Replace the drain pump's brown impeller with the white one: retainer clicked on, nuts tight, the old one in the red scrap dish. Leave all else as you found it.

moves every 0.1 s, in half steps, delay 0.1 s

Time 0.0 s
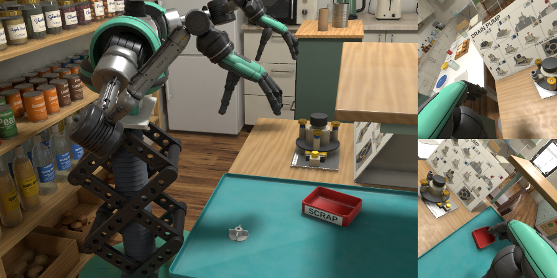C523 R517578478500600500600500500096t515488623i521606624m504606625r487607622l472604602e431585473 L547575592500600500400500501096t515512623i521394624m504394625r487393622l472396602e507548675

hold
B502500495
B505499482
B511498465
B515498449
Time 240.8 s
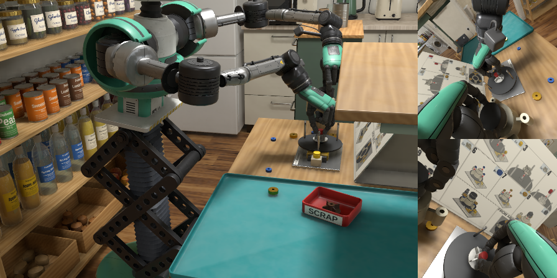C523 R573619541500600500593500463003t515533624i516557625m506544569r490540561l479540555e489564489 L585599577500600500508500600027t516482624i515425625m506455563r490457556l478458551e538551666

hold
R500492502m500500497r500501497l500500498
hold
Rt502514496m500500497l500501498
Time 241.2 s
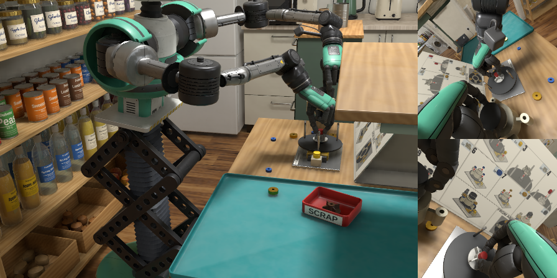C523 R573619541500600500593500463003t515532624i517557625m507544565r490541557l478540552e489564489 L585599577500600500508500600027t516482624i515425625m506455563r490457556l478458551e538551666

hold
Rt502511497i501492497m500501499r500501499
R500494500500502500500t500504499i500497499m500500501r500501500l500500501
R500494500500504500500t500499500i500501500r500500501l500499501
Rt500499500i500501500
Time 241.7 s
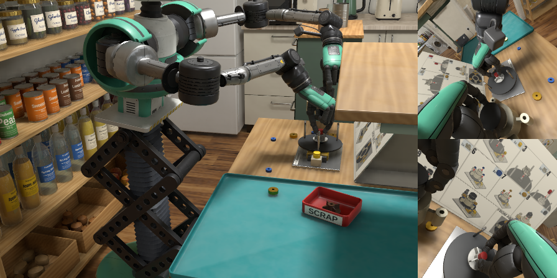C523 R573618541500600500593500462005t515531625i516557625m507544564r490542557l478541552e490564489 L585599577500600500508500600027t516482624i515425625m506455563r490457556l478458551e538551666

Rt500499500i500502500r500499500
Rt500498500i500503500
R500498500t500495499i499507500m500500502r500500501l501500501 L500494500
R500484500500498500500t500490499i499512500r500499504l501499504 L500472500500502500500
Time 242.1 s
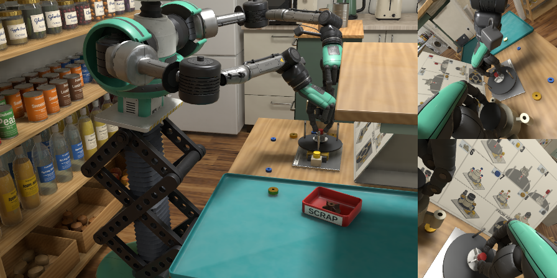C523 R573618541500600500592500462008t515529625i516560625m507544565r490541557l478540552e490563489 L585599577500600500508500600027t516482624i515425625m506455563r490457556l478458551e538551666

R496466500500496500500t500492500i499511500m500498504 L497452494500504500500
R485452492500496500500m500498504r500500506l500500502 L488452468500508500500
R470450482500496500500m500500506r500501504l500500502 L479468439500512500500
R444468465500496500500i500501500r500501503e454482450 L476486420500514500500e516488439
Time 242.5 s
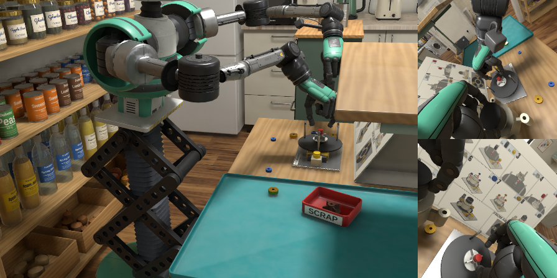C523 R571610541500600499593500464022t514520624i515572625m507542570r490540563l478540556e487560486 L584591573500600500513500599027t516482624i515425625m506455563r490457556l478458551e540548661

R422492448500496500500m500501503r500500502l500500502e432490435 L476496416502512500500
R410510442502496500500l500500502e418500433 L476500418502510500500
R410524444502496502500 L474498420500510500500
R416542447500494502500 L474500420498512500500
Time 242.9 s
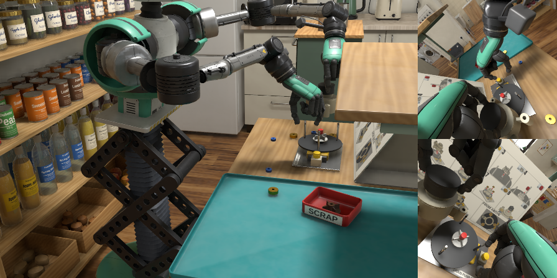C523 R556609530501600500594499467023t514520624i515573625m507543574r490540566l478539559e472560473 L579591556499600501521499598027t516482624i515425625m506455563r490457556l478458551e543547647

R422556450 L475502422498512498500
R425564452500496502500 L480502435500508498500t501474494
R431564455500496502500 L486500452500506500500
R444554465500496500500 L491498475
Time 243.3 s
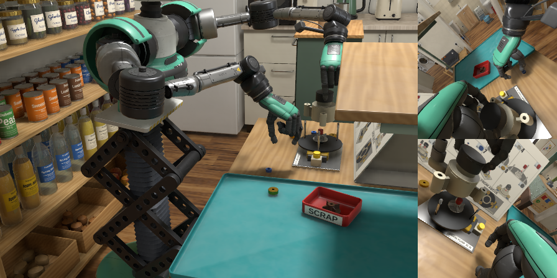C523 R540620520500600500595500470023t514520624i515573625m507543574r490540566l478539559e454564465 L575591541499600501528499596027t516482624i515425625m506455563r490457556l478458551e543548634

R461542477500496500500
R479524489 L500498502
hold
hold
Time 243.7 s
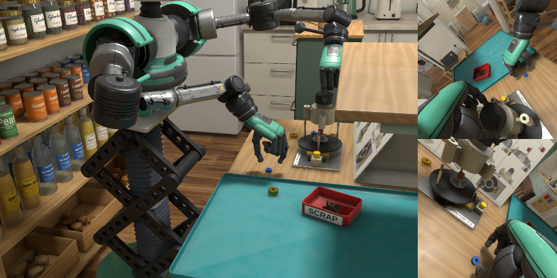C523 R533628516501600500596500472023t514520624i515573625m507543574r490540566l478539559e447566464 L574591539499600501529499596027t515482624i515425625m506455563r490457556l478458551e543548633

hold
hold
Rt501499500i500502501
Rt500493501i499510502
Rt500481501i499521501
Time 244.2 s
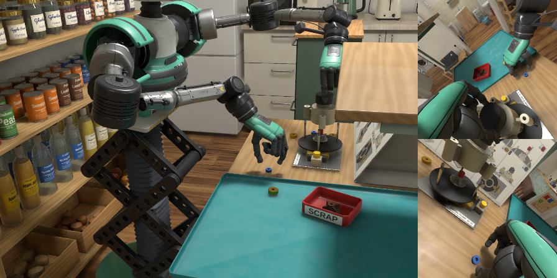C523 R533628516500600500596500472025t515519624i515575626m507543574r490540566l478539559e447566464 L574591539499600501529500596027t515482624i515425625m506455563r490457556l478458551e543548633

Rt500473499i500526498
Rt501476498i501521497
hold
hold
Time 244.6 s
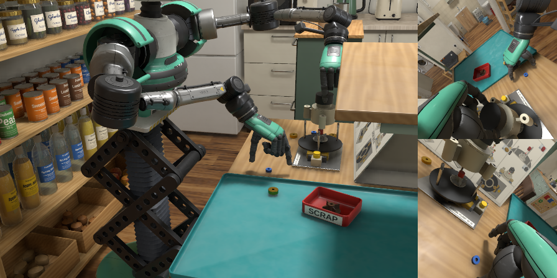C523 R533628516500600500596500472068t515490624i515604624m507543574r490540566l478539559e447566464 L574591539499600501529500596027t515482624i515425625m506455563r490457556l478458551e543548633

hold
hold
Rt500502501i500497501
Rt500511501i500489501 L492502501499504496500
Rt500515501i500484500 L488506502499508494500
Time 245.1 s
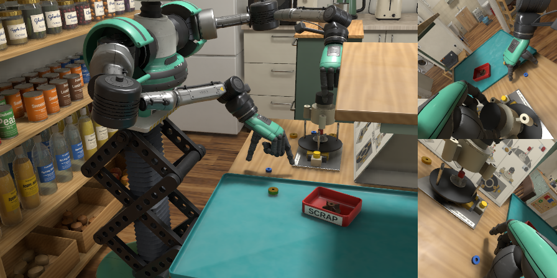C523 R533628516500600500596500472069t515489623i515603624m507543574r490540566l478539559e447566464 L574591539499600501529500596027t515482624i515425625m506455563r490457556l478458551e543548634

Ri500487495 L490504503499508496500
Ri500488487
Ri501488484 L498500500
Rt499500497i501490489
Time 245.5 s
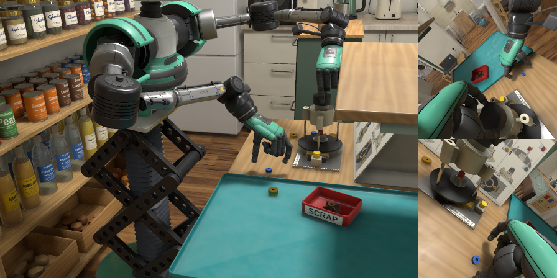C523 R533628516500600500596500472043t516504625i515582615m507543574r490540566l478539559e447566464 L572592539502600500533500594027t515482624i515425625m506455563r490457556l478458551e543549635

Rt500505493i501490495
Rt501511485i501494499
Rt501510484i501495500 L498500500500500498500
Rt500509489 L498502500
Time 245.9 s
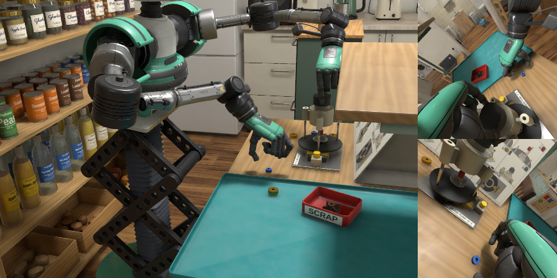C523 R533628516500600500596500472029t516513614i517571608m507543574r490540566l478539559e447566464 L572592539502600500533500594027t515482624i515425625m506455563r490457556l478458551e543549635

Rt500509496 L498504502e500496504
Rt500504499i500498499 L500506502e500496502
Ri500496499m500500499r500500499l501500499 L500506500
Ri499500500m500500501r499500500l501500501
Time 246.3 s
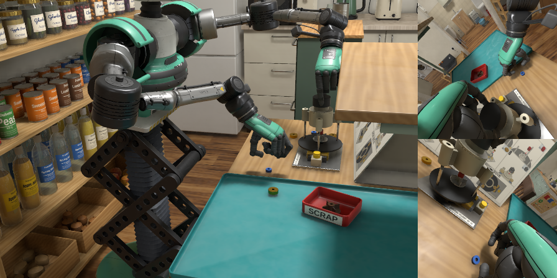C523 R533628516500600500596500472019t516522607i517568607m507543574r490540566l478539559e447566464 L572594539503600500533499594027t515482624i515425625m506455563r490457556l478458551e543548635

Rt501503500i500501501
Rt500504499i500499499m499500500l500499500
Rt500502500i500501500m499500500l500499500
Rt500502500
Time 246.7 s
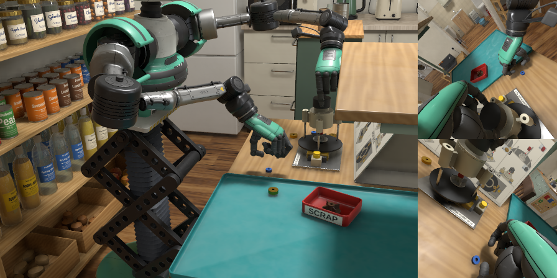C523 R533628516500600500596500472016t517524606i517567607m506543574r490540566l479539559e447566464 L572594539503600500533499594027t515482624i515425625m506455563r490457556l478458551e543548635

L500502500
Rl500501500 L500508500500498500500
L500514500
L500514502500492500500
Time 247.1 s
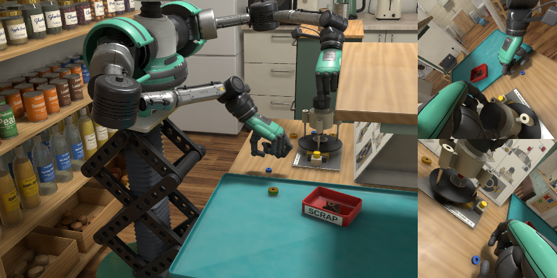C523 R533628516500600500596500472015t517525606i517569608m506543574r490540566l478539559e447566464 L572595539503600500532499595027t515482624i516425625m506455563r490457556l478458551e543549635

L500512504498490500500
L498504504498506500500t503474494
L496504500500518500500
L497502496500502500500
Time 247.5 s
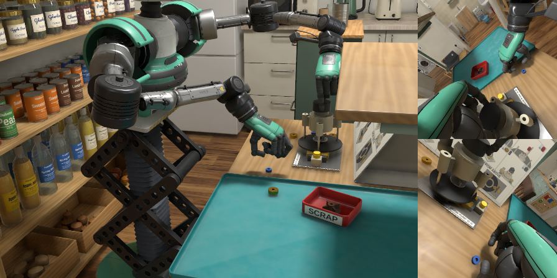C523 R533628516500600500596500472015t517525606i517569608m506543574r490540566l478539559e447566464 L572597540503600499533500594027t515482624i516425625m506455563r490457556l478458551e543551636

L499502494500486500500
L502500498500498500500
L502500498500516500500
L502500500500510500500
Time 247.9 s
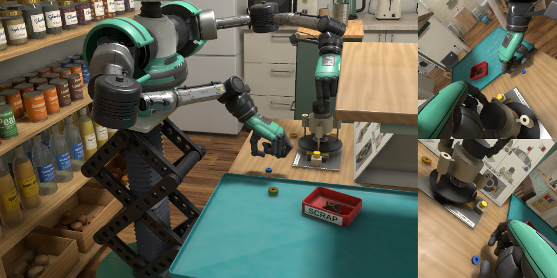C523 R533628516500600500596500472015t517525606i517569608m506543574r490540566l478539559e447566464 L572598539503600499533500594027t515482624i516425625m506455563r490457556l478458551e543551635

L498500502500494500500e501492506
L498498502e499486512
Le500494504
hold
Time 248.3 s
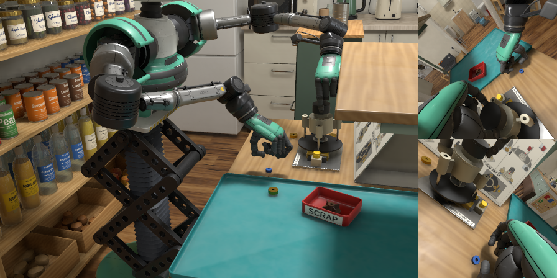C523 R533628516500600500596500472015t517525606i517569608m506543574r490540566l478539559e447566464 L572598539503600499533500595027t516482624i516425625m506455563r490457556l478458551e543550636

hold
L500516500
L500532500
L500538502
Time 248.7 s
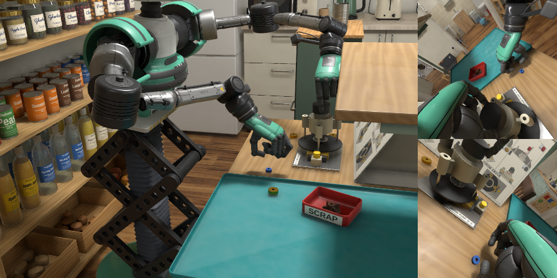C523 R533628516500600500596500472015t517525606i517569608m506543574r490540566l478539559e447566464 L572600539503600499533500595027t516482624i516425625m506455563r490457556l478458551e544552636

L500534500
L500528500
L498520500
L498508500
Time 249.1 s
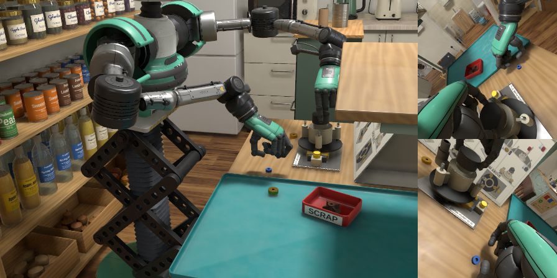C523 R533628516500600500596500472015t517525606i517569608m506543574r490540566l478539559e447566464 L572607539503600499533500595027t516482624i516425625m506455563r490457556l478458551e544555636

hold
L498502500
hold
R500504500
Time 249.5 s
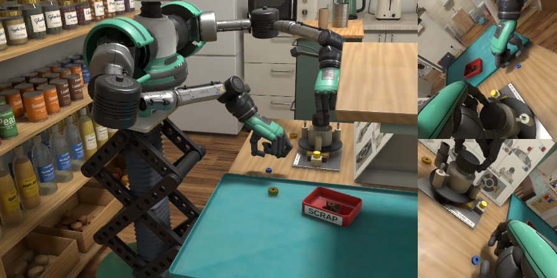C523 R533628516500600500596500472015t517525606i517569608m506543574r490540566l478539559e447566464 L572607539503600499533500595027t515482624i515425625m506455563r490457556l478458551e544555636

R498528500e504502500
R496550498
R496548498
R496534498
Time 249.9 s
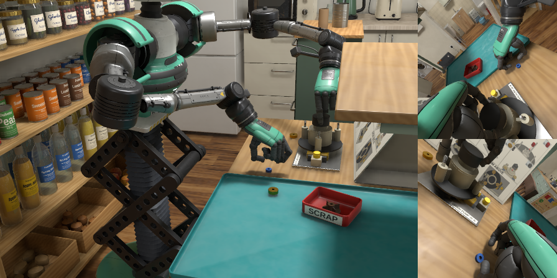C523 R533635516500600500596500472015t517525606i517569608m506543574r490540566l478539559e448567464 L572607539503600499533500595027t515482624i515425625m506455563r490457556l478458551e544555636

R498520500498500500500
R500510500
R500504500 Lt504475494
R500502500
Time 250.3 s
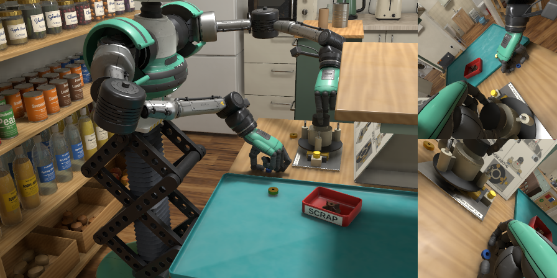C523 R532638515500600500596500472015t517525606i517569608m506543574r490540566l478539559e448569464 L572607539503600499533500595027t515482624i515425625m506455563r490457556l478458551e544555636

hold
hold
Rt501502500i500497500 L498502500500502500500t503480496i501518496
Rt501505500i501495500 Lt501493499i500506499
L498502500500502500500t500501500i500499500
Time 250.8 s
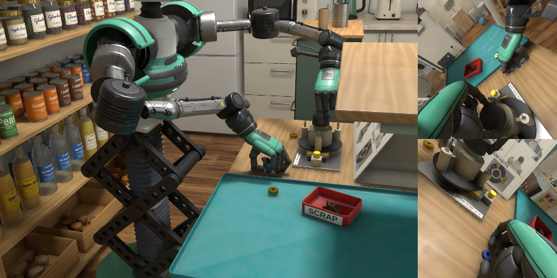C523 R532639515500600500596500472014t517527606i517567608m506543574r490540566l478539559e448569464 L572608539503600499533500594027t515483624i514425625m506455563r490457556l478458551e544555636

Ri500495500 Lt500501500i501499500
R500500500500502500500i500495500 Lt500501500i501498500
R500498500500504500500t500501500i500495500 Lt501501500i501498500
Rt500502500i501495500 Lt500505500i500495500m500500502r500501501l500501501
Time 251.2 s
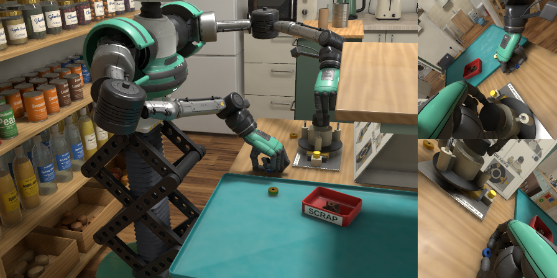C523 R532639515500600500596500471007t518531607i518561608m506543574r490540566l478539559e448569464 L572608539503600499534500594031t515485624i515423625m506455563r490457556l478458551e544556635

Rt500499500i500499500 L500496500t501510500i500491500m500501505r500501502l500500503
Rt500502498i500498498m500501499r500500499l501500499 L500480500500498500500t500507500m500500506r500500505l501502505
Rt501505497i501496497m501500497r500500497l501500497 L498464502500492500500t500503500m500500506r500501504l500501503e499474508
Rt501506497i501495497 L493460507500480500500m500500505r500501506l501502504
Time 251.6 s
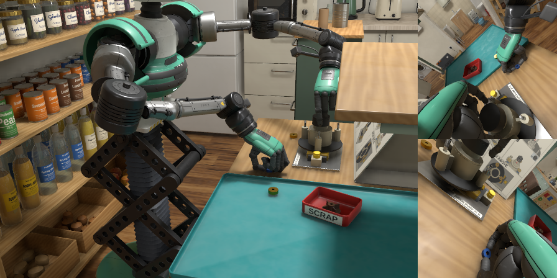C523 R532639515500600500595500470005t518531606i518560607m506543573r490540565l479539559e449569464 L572606539503600499533500594043t515494624i515414625m506456569r490458559l478460555e544553636

Rm500500497r500500497l501500497 L486468514500470500500t500499500m500501504r500501505
Rt500505499i501494498m500500497r500500497 L482484518500464500500r500501504l501501503
Rm500500497l500500498 L477494519498460500500m500500502r500500502
R500492500500498500500m500500497r500500497l500500498 L475500523498460502500m500500501l500500501e490462549
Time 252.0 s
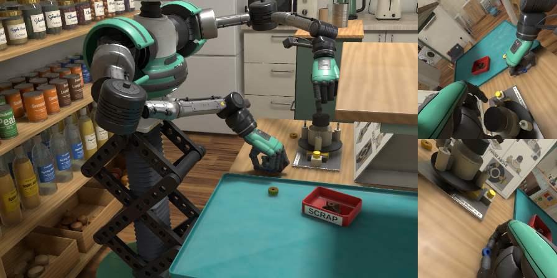C523 R532639515500600500595500470004t518533606i518560608m506543569r490540561l479539555e449569464 L569601542503600500511500599042t515493624i515414625m506457573r490460565l479461559e543547645

R498484500502496500500 L470502527498462502500r500500501e489462543
R498480502m500500497r500501497l500501498 L470500529500462502500e487462537
R500476502 L468500526500462502500e484460534
R504460502 L468502526500460502500
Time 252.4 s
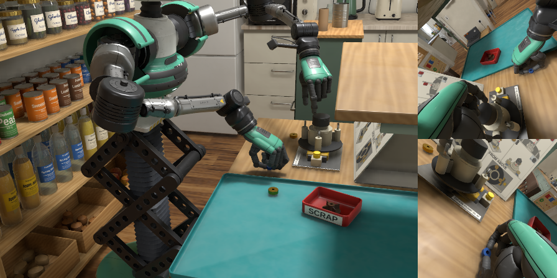C523 R532636516500600501596500472004t518533606i519559608m506543566r490541558l478540553e447567464 L563601547502600500483500599042t515493624i515414625m506457574r490460566l479461559e540539653

R512438503i501494497m500501498r500501498l500501498 L470502527500460500500
R529422512 L470504527500460502500
R550414520 L471504525500460502500
R565414526m500501499r500502499e566468516 L473508525500460502500
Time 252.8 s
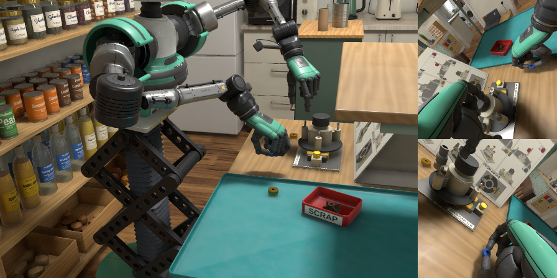C523 R536622517500600500596500472004t518533606i519559608m506544563r490542556l478541551e452563465 L557602553502600500456501590042t515493624i515414625m506457574r490460566l479461559e537532658

R573420529 L477512523500462502500
R585434533 L477516521500462502500
R592456536 L477518519500460500500
R592484536 L480524518500460500500e502494484
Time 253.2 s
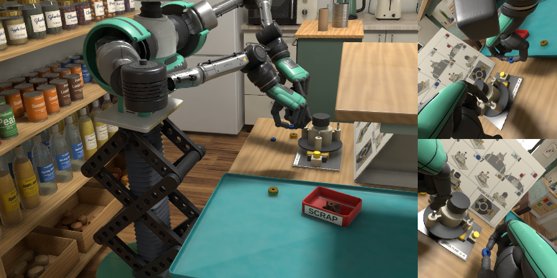C523 R553608523500600500596500472004t518533606i519559608m506545563r490543555l478541551e469559471 L552605558501600500433501574042t515493624i515414625m506457574r490460566l479461559e536531658

R585512531500500500500 L480528518500460502500
R554538519 L482532516500462502500
R519550506 L482534514500462502500
R500536498 L484534512502460500500
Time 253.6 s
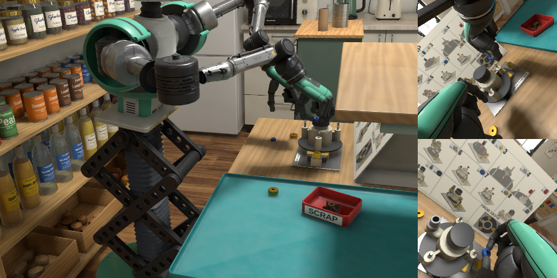C523 R567611529499600500596501472004t518533606i519559608m506545563r490543555l478541551e479561478 L549611562501600500415501552042t515493624i515414625m506457574r490460566l479461559e538532654

L482534512502460500500e509504459
L484534512500462500500
L484536514500462502500
R500502502 L486538514500460502500
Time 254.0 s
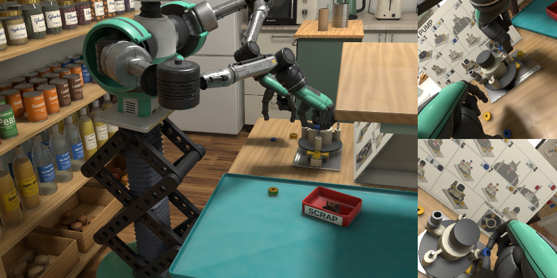C523 R567614528500600500596500472004t518533606i519559608m506545563r490543555l478541551e479562478 L545618564501600500404500526042t515493624i515414625m506457574r490460566l479461559e540534646

L486536512500460500500
L489534511500464500500
L491528507500470500500e504514466
L496518503502482500500
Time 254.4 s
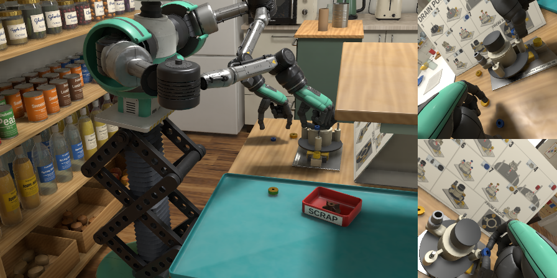C523 R567615529500600500596500472004t518533606i519559608m506545563r490543555l478541551e479562478 L543625567500600500400500499042t515493624i515414625m506457574r490460566l479461559e542539639

L498506502502492500500
hold
hold
hold
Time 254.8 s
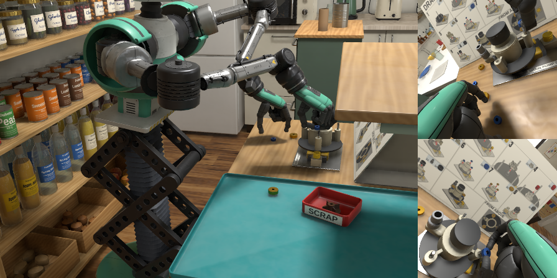C523 R567614529500600500596500472004t518533606i519559608m506545563r490543555l478541551e479562478 L542627567500600500400500494042t515493624i515414625m506457574r490460566l479461559e542539637

Lt500502500i500497500
Lt500508501i500491501
Lt500515500i500485500
Lt500516498i500486498
Li500491498
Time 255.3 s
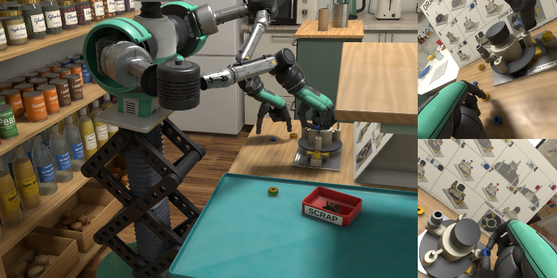C523 R567615529500600500596500472004t518533606i519559608m506545563r490543555l478541551e479562478 L542627567500600500400500494064t515507624i515398625m506457574r490460566l479461559e542539637

hold
hold
Lt500501500
hold
R500500500 Lt500491502i500503501
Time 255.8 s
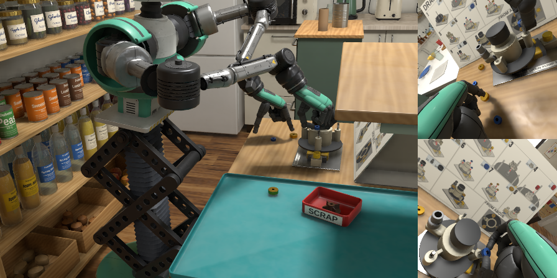C523 R567615529500600500596500472004t518533606i519559608m506545563r490543555l478541551e479562478 L542627567500600500400500494071t515512623i515395624m506457574r490460566l479461559e542539637

R506504499e504494502 Lt500488501i500509501
R510508499 Lt500488501i500512501
R508508499 Lt500491498i500512497
R504508500t502505498 Lt500490493i500511490
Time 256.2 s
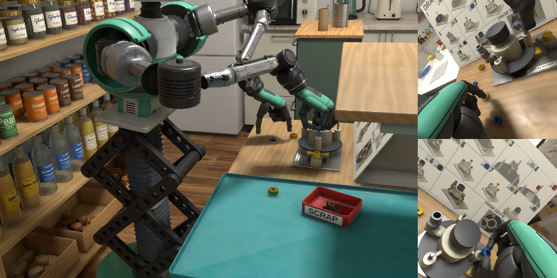C523 R568616528500600500596500472004t518533606i519559608m506545563r490543555l478541551e480562479 L542627567500600500400500494052t515499624i515407625m506457574r490460566l479461559e542539637

R500506500 Lt500488485i500512483
R500506500 Lt501490485i501510486
Lt501491490i501510493
Lt501489495i501509498
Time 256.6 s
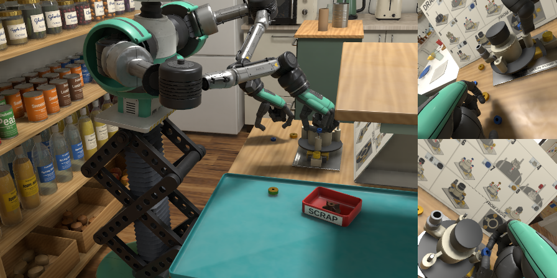C523 R568617528500600500596500472005t519533606i519559608m506545563r490543555l478541551e480563479 L542627567500600500400500494030t516485609i516423608m506457574r490460566l479461559e542539637

Lt500498498i500501499r500500499
Lt500496498i500503498m500500497r500500497l500499498
Lt500499500i500503500m500500501r500500501l500500501
R500504500 Lm500500501r500500501l500500501
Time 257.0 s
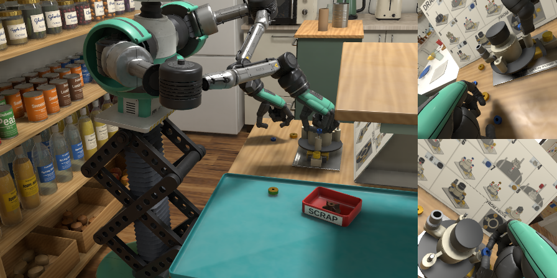C523 R568617528500600500596500472005t519533606i519559608m506545563r490543555l478541551e480563479 L542627567500600500400500494020t516478606i517429607m506456573r490460564l478461558e542539637

R500512500 Lt501499501i500499501
R500516500 Lt500498500i500502500m500500499
R500516500 Lt500498500i500501500m500499500
R500512500 Lt500499499i500502499m500500499
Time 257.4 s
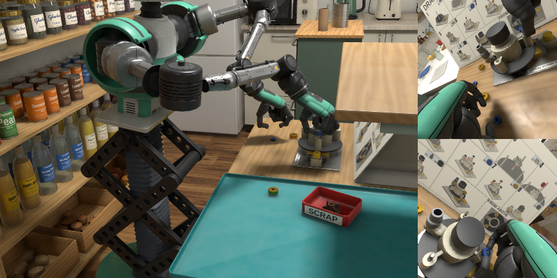C523 R568619528500600500596500472005t519533606i519559608m506545563r490543555l478541551e480564479 L542627567500600500400500494016t517476607i517432607m506457574r490460566l478461560e542539637

R500510500 Lt500499500i500499500m500500501
R500504500
R500502500
hold
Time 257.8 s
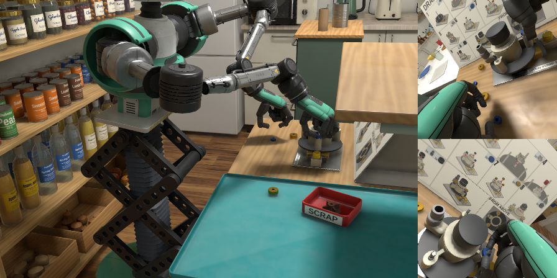C523 R568621528500600500596500472005t519533606i519559608m506545563r490543555l478541551e480564479 L542627567500600500400500494015t517474606i517431607m506456575r490460566l478461560e542539637

hold
L501528504
L501554506
L500554504
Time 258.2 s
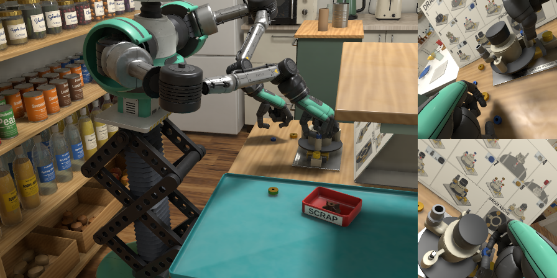C523 R568621528500600500596500472005t519533606i519559608m506545563r490543555l478541551e480564479 L542631568500600501400500494015t517474606i517431607m506456575r490460566l478461560e542542636

L500534502
L500518500
L500510500
hold
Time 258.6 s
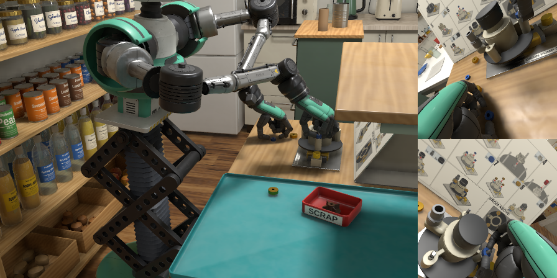C523 R568621528500600500596500472005t519533606i519559608m506545563r490543555l478541551e480564479 L543637568500600500400500494015t517474606i517431607m506456575r490460566l478461560e543546635

hold
L500500500
hold
Rt500504498i501495498 Lt501498500i500502500
R500500502500502500500t500501499i500498499 L500500500500502500500t501495500i501505500
R500500502500504500500t500499500i500501500 L500500500500504500500
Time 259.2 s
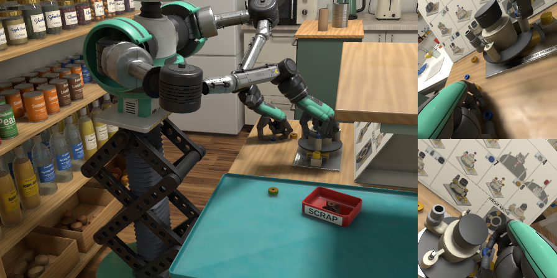C523 R568621528500600500596500471005t519533606i519559608m506545563r490543555l478541551e480564479 L543638568500600500400500494012t517472607i517433607m506456575r490460566l478461560e543546635

Rt500498500i500501500 Li500505500
R500500500t500498500i500502500 Li500505501
Rt500497500i500502500 Lt500499500
R500496500t499494500i499506500m500499502r500499501l500499501 Lt500498500i501505500
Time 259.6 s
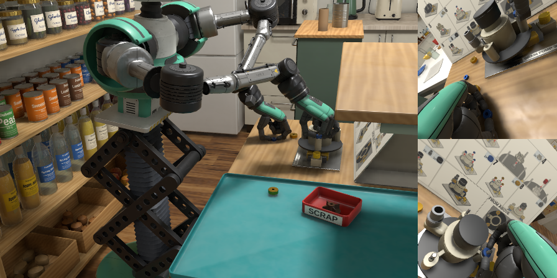C523 R568621529500600500595500470009t519530606i518562608m506545563r490543555l478541551e480565479 L543638568500600500400500495006t518469607i518439608m506456575r490460566l478461560e543546635

R500480500500498500500i499506500m500499506r500499502 Lt500497500i501506500
R500460500500496500500t499497500i499505500r500498506l500499504 Lt500500499i500501499
R498438500500492500500m500500506r500499504l501499504 Lt500498498i500502498m500500498r500500499l501500499
R493426493500488500500m500500506r500499506l501499506e487466488 Lt501495497i501504497m500500497r500500497l501500497
